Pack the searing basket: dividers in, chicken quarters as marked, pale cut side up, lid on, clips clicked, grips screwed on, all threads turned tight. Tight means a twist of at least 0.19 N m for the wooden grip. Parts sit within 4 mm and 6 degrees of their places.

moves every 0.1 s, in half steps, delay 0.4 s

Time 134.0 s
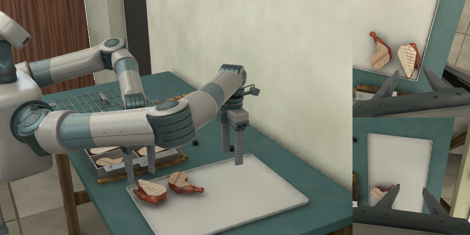C524 R534688587500600500535500406078e488622514 L459716610500600500428500430083e435628689

L498510499
L498526499e504514495
L496544499
L496554499
L496556499
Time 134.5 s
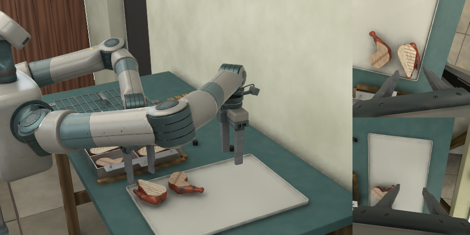C524 R534688587500600500535500406078e489622515 L458716610500600500428500430083e434628689

L496552500
L496540500
L497528501
hold
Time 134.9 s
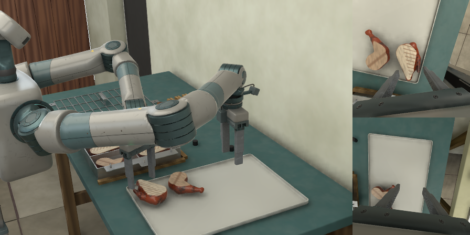C524 R534688587500600500535500406078e489622515 L458723610500600500428500430083e436632688

hold
hold
L497500501500498500475
hold
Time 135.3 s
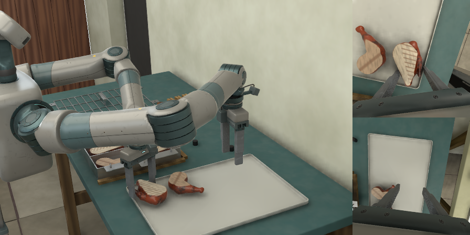C524 R534688587500600500535500406078e489622515 L458730610500600500428500430083e436636688

L497500501
hold
L497496501
L497480501
